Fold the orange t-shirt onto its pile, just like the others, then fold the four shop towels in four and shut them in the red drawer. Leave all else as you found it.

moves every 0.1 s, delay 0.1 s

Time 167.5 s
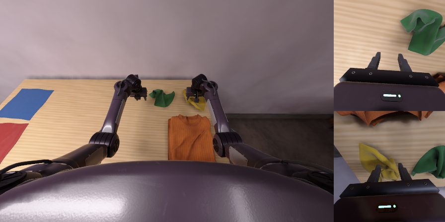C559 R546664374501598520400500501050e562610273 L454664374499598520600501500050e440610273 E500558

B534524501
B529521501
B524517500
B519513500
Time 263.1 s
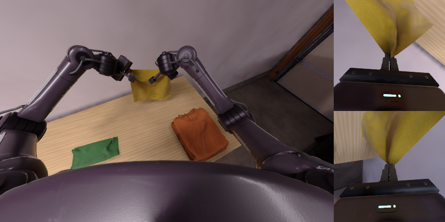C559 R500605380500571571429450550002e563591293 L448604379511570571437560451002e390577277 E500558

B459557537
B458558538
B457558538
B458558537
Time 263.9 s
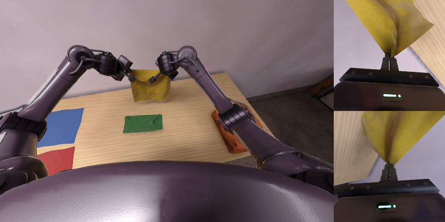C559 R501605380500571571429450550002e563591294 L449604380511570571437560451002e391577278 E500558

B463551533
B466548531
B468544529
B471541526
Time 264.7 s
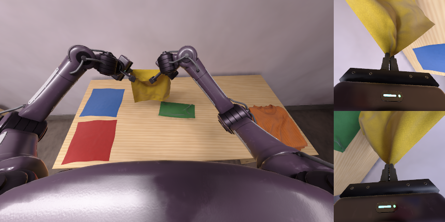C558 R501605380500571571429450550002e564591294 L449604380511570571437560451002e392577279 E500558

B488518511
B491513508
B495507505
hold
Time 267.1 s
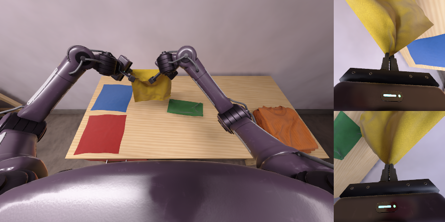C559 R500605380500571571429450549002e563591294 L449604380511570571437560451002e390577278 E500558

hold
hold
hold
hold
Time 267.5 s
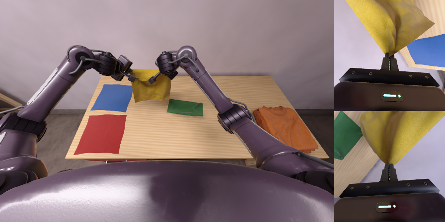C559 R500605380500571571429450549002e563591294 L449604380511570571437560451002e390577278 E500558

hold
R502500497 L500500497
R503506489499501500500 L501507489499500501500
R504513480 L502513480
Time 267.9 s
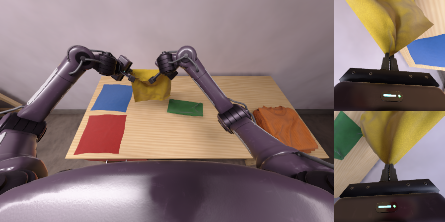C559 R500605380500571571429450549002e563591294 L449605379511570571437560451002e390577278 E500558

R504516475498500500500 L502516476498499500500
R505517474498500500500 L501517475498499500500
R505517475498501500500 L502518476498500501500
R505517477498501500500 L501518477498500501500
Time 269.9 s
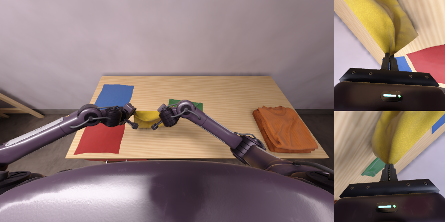C558 R502645333500581558429459557002e578610270 L450645334512581558435551443002e376577251 E500558

R502518477497500499500 L499518476497500500500
R502518477497500499500 L499519476497500501500
R503519477497500500500 L499519476498500501500
R503520477497500500500 L499519477498500501500
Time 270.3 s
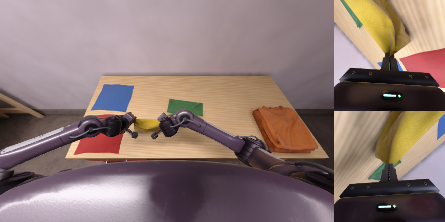C558 R502653324500584555429461559002e581610268 L450653324512583554435548441002e375576247 E500558

R502519478 L500519477498500501500
R502519478498501499500 L499520476498500501500
R502520478497501499500 L499520476498500501500
R502519479 L499518478498500500500
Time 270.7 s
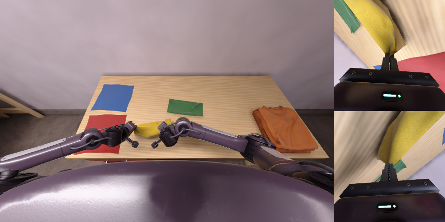C558 R502661314500585552430463561002e585607270 L450662314512585552435546440002e374575244 E500558

R503511487499500500500 L499511486
R503504496
hold
hold
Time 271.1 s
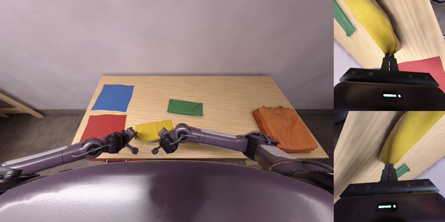C558 R502667308499587550430464561002e586605272 L450666309513586550435546439002e374575242 E500558

hold
L499500499
hold
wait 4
R503503509499499499500 L500503506499499500500
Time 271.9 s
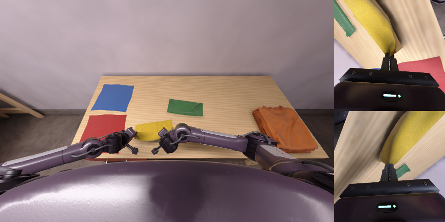C558 R502667308499587550430464561002e586605272 L450667308513586550435546439002e374576242 E500558

R503506518498498498500 L500506514499499498500
R503507523497498498500 L500507517500500497500
R503508523497498498500 L500508517500500497500
R504507523498498499500 L501507516499499497500
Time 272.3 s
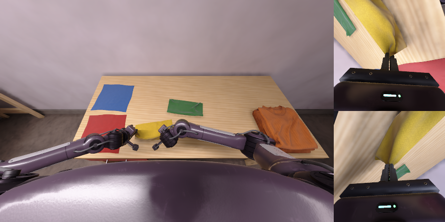C558 R502669315500588547428467561002e584605273 L450669313516585549436547439002e375578243 E500558

R504507522498498499500 L501507516499499497500
R504509521497497498500 L501509516500499496500
R504511520496497498500 L501511515500499496500
R504513519495497498500 L501513516499498495500
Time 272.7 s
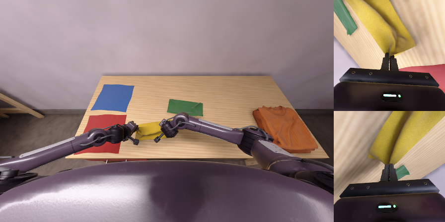C558 R503673324500590544425471559002e582604277 L451673321521585549440550438002e377582246 E500558

R504514518495497498500 L501514516499498495500
R504515518495497499500 L501515516499498495500
R504514517495497499500 L501515515499498495500
R504516515494498498500 L501515514499498495500
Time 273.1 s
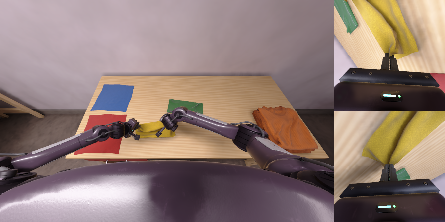C558 R503679332499593536421477557002e578602280 L452679328527584548446554436002e381587248 E500558

R503518513494498499500 L500516513499498496500
R503519513494498499500 L500517512499498496500
R504518511494498499500 L501515510499499496500
R503511507 L500509506
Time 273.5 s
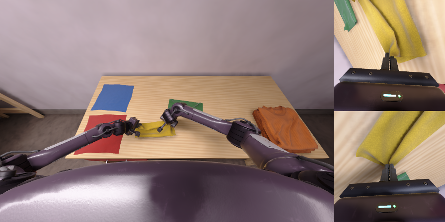C558 R504686337499596529419483557002e572602284 L452685333531582547451556434002e385592250 E500558

R503503502499499500500
R503499500 L500500499
hold
hold
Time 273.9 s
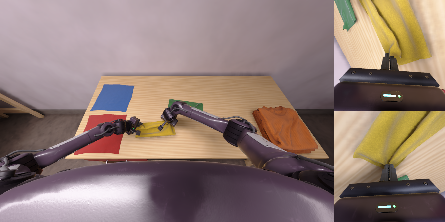C558 R504690339499597524418485556002e570601284 L452688335533582547453558433002e387594251 E500558

hold
hold
hold
R501490494502500499500 L499490492501504500500
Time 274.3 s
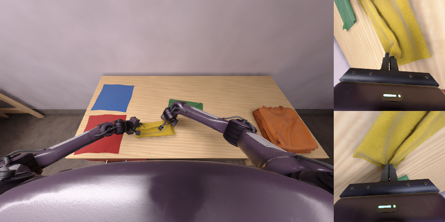C558 R504690339499597524418485556002e570601284 L452689336533582547453557433002e387594251 E500558

R500482488504500499500 L499480484502509500500
R499479486505500500500 L498476481503510501500
R499479486505501500500e509499499 L498477481504510501500
R499479486504501499500 L498477482504511501500
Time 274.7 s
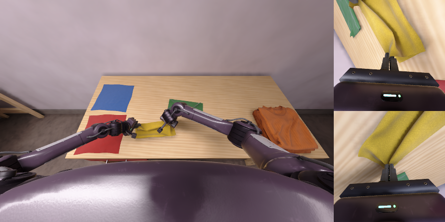C558 R503682335499595530418482555002e574602283 L452680330539580545445560442002e382588249 E500558

R499480486504500499500 L499478482503511500500
R499484483505500500500 L499481479503513499500
R499487480506500500500 L499484475504515498500
R498488478506500500500 L499486472504515498500
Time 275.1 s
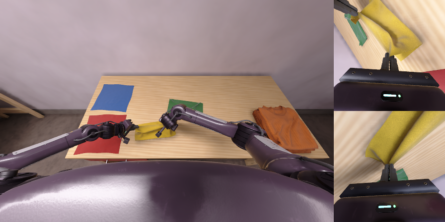C558 R502675328499593537418478554002e578602281 L451672321547578542436563456002e376578245 E500558

R499489477506500500500 L499487472504515498500
R499492478505500499500 L499491473503514498500
R499497480504500499500 L500496473502513497500
R499503481503500500500 L500504474501511497500
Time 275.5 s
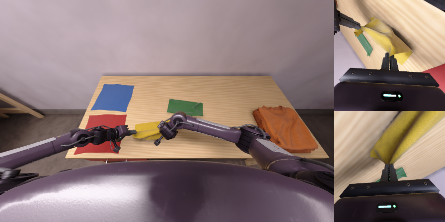C558 R501670319500590544418475552002e581603278 L450667310558574534431567473002e372569242 E500558

R501508482 L501512474500509497500
R501510483501500500500 L501515474499508498500
R501509484 L502513476499507498500
R501505490501500500500 L501508484
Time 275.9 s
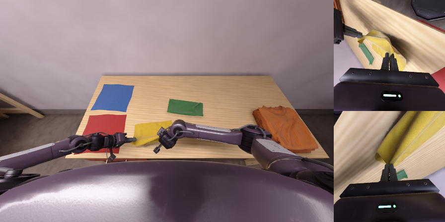C558 R501674311500589546418473551002e582603278 L451672300565571526431570483002e372568240 E500558

hold
R501500500 L500500499500501500500
hold
hold
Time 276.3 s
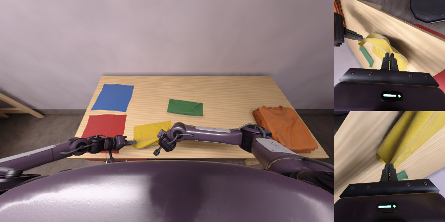C558 R500675310500588547418473551002e582602279 L451674297567570524431571484002e372569240 E500558

hold
hold
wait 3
R500501509499501500500 L498501508
R498502518497502501500 L495503518
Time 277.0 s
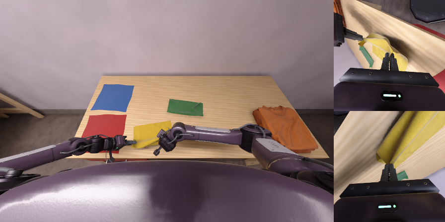C558 R500675310500589546418473551002e582602279 L451674298567571524431571484002e372569240 E500558

R497502522496502501500 L494505522
R498503522496502501500 L495506521
R498505519496502501500 L496507521
R498507517496503501500 L496508520e507512513
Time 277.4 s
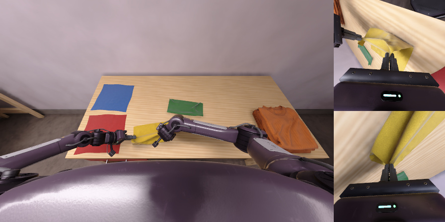C558 R499677319499591541421475555002e579603279 L448677307567570524431571484002e374574243 E500558

R499508517496503500500 L496509519
R498509517496502500500 L496510520
R498510517495502501500 L496510520
R499510517495503501500 L497510519
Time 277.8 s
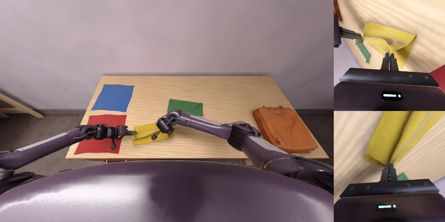C558 R497681327500594535423478559002e574604281 L447681316567570524431571484002e377579248 E500558

R500512517496503501500 L498511518
R500514516496503501500 L497513518
R500515516495503501500 L497513517
R500514515495503501500 L498512516
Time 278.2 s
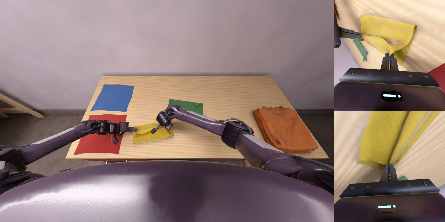C558 R496687334500596528426481564002e568603283 L445687325567570524431571484002e381585253 E500558

R501508509 L498507510
L499501503
R502499499
hold
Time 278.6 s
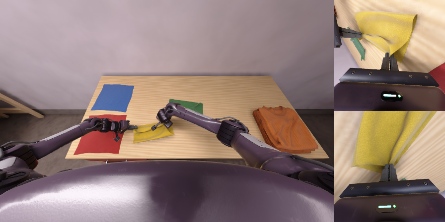C559 R496690337499597524427483566002e564602284 L445690328567570524431571484002e385589256 E500558

hold
hold
R505492499500500497500 L504497499
R508485498500500494500 L508494499
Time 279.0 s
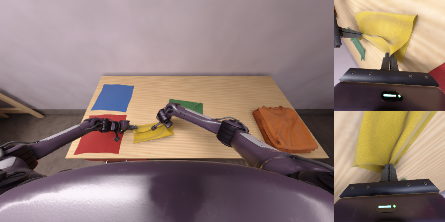C558 R496690337500597524427483566002e564602285 L445690329567570524431571484002e385589257 E500558

R510482497500500493500 L509492499
R510483497500500493500 L509493499
R513488498500500493500 L512495498
R517495500500500492500 L515497497
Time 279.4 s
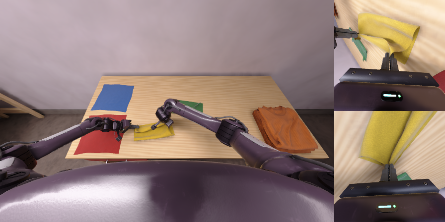C558 R500683336509597524425490566002e563602285 L449687329567571524431571484002e384588257 E500558

R520501501500501492500 L517499497
R519504501500501493500 L515500496
R509508501499500496500 L505503497
R498512500499500499500 L494505498
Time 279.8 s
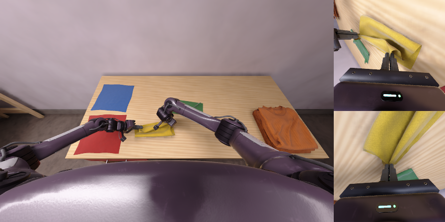C558 R507684337518595524425498566002e562602285 L455687328567570524431571484002e385590256 E500558

R491514500499500500500 L487506499
R490514500498501501500 L486506500
R489513500498501502500 L486506501
R488512500498500502500 L485505501
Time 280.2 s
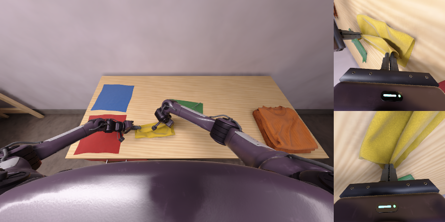C558 R502690337517596521426499567002e557601286 L451690328567570524431571484002e386590257 E500558

R487510499498500503500 L484504501
R487508499498501503500 L485503501
R492505499 L490501500
R498502499
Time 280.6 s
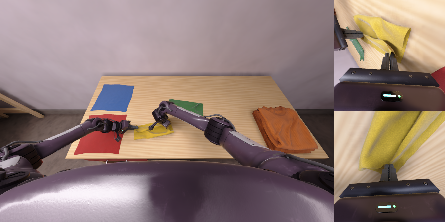C558 R496694337514598517426498567002e551601286 L445692329567570524431571484002e386590258 E500558

hold
hold
R503490496502498500500 L501490494
R503480493504496501500 L502480490
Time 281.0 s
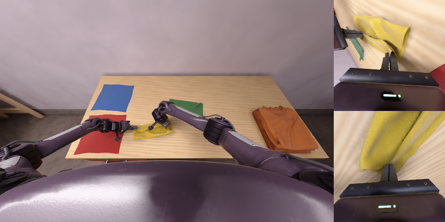C558 R496694337513597518426498567002e550601286 L445692329567570524431571484002e386590258 E500558

R503476491505496501500 L502476489
R504476490505496501500 L503476488
R504478489505496500500 L503477486
R504482487505496499500 L503479484
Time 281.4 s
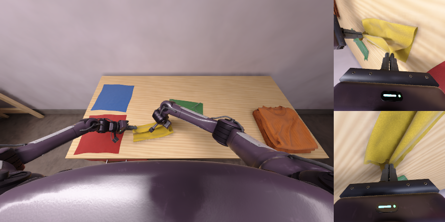C558 R497684334510596526422491562002e559602285 L446682325567571524431571484002e381584253 E500558

R504486485506496499500 L503482481
R504488483506496499500 L503483479
R505488482505496499500 L503483478
R505488482505496498500 L504483478
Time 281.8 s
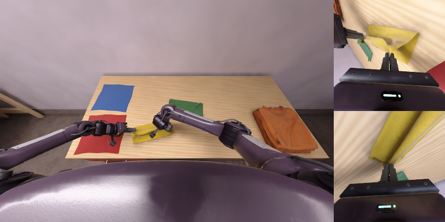C558 R498677327509593535418487556002e566604283 L447675317567571524431571484002e376577248 E500558

R505490482506497498500 L504485479
R505493483505497499500 L503489479
R505499483504498499500 L504497477
R505506482503498499500 L505506476
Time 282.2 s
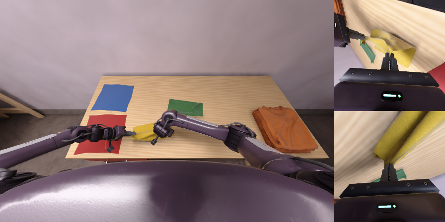C558 R499674321509590542415484551002e571605280 L449669309567571524431571484002e373570244 E500558

R505509481502498499500 L505509475
R505508482502499499500 L504510475
R505509482502499499500 L504510475
R504509483502498499500 L504509477
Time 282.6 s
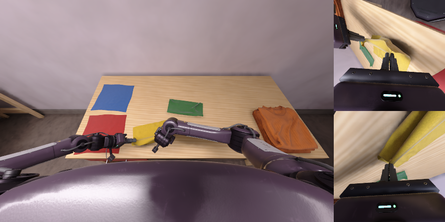C558 R500677313509589545414484548002e574605280 L451674299567570524431571484002e372569241 E500558

R504505489 L503506485
L501502493
hold
hold
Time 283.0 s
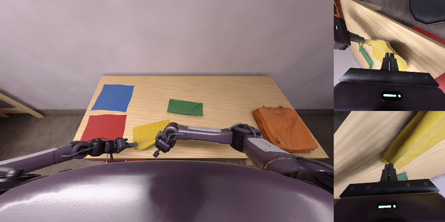C558 R501679309509588547413484547002e575604280 L452676294567570524431571484002e372570240 E500558

hold
hold
R500500509499501500500 L498501508
R499500520498502500500 L498503517
R499500524 L497504521
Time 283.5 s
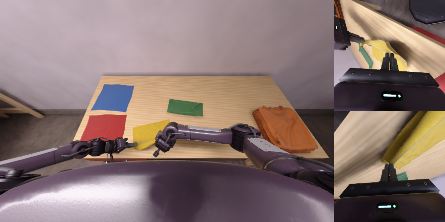C558 R501679311509588546413484547002e575604281 L452676296567570524431571484002e372570241 E500558

R499501524498501500500 L497504522
R498503521497502500500 L496506521
R498506518496502499500 L495508520
R498507517496502499500 L495509520
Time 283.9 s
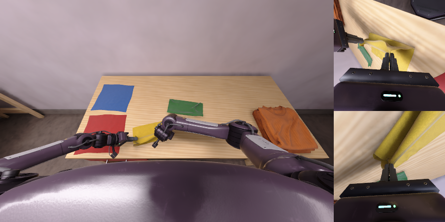C558 R500680321510590542415486550002e571603283 L451679305567570524431571484002e375576243 E500558

R497507517496502499500 L495509520
R497508517495502499500 L495509520
R497509518495502499500 L495510521
R497510518496502499500 L495511520
